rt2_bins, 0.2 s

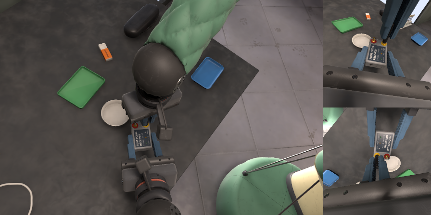R 682 -274 128, 0 0 -100, 97 24 0, 9. L 698 -238 90, -7 -91 -40, -100 7 0, 44. Camera 785 -43 700, -22 -40 -89, -96 22 14

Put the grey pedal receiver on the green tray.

0 128 128 128 130 128 74 241 128 128 128 128 128 128 175
